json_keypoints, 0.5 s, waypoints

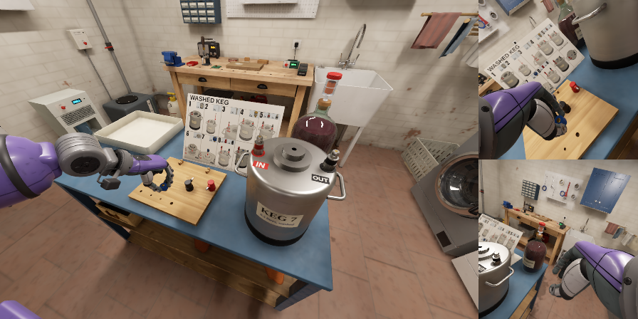R 435 -314 392, 17 32 -93, 97 10 21, 20, tips 15 29 125, 24 64 125, 6 64 125, -10 40 66. L 402 356 121, 1 0 -100, -95 32 -1, 13, tips 15 -31 124, 23 -58 125, 6 -59 125, -10 -42 56. Base. Head 18 43. Camera 176 27 524, 70 23 -68, 32 -95 0
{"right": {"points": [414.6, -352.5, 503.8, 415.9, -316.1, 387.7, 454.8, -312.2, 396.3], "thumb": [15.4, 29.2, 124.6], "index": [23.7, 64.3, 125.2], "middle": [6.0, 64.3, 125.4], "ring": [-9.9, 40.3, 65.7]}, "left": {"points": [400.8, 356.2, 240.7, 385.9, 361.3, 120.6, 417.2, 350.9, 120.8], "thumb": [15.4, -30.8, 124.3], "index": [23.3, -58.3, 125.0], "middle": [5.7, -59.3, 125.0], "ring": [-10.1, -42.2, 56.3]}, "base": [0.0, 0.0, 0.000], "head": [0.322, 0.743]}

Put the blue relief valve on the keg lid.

{"right": {"points": [414.7, -352.6, 503.7, 416.0, -316.2, 387.6, 454.8, -312.3, 396.2], "thumb": [15.4, 29.0, 124.6], "index": [23.5, 64.7, 125.5], "middle": [6.0, 64.2, 125.4], "ring": [-9.9, 40.3, 65.8]}, "left": {"points": [419.9, 301.1, 346.0, 410.7, 300.3, 225.9, 430.6, 302.4, 226.0], "thumb": [15.1, -44.8, 120.2], "index": [22.3, -52.3, 123.0], "middle": [5.7, -51.4, 122.1], "ring": [-10.1, -43.2, 55.3]}, "base": [-0.2, -0.2, 0.000]}
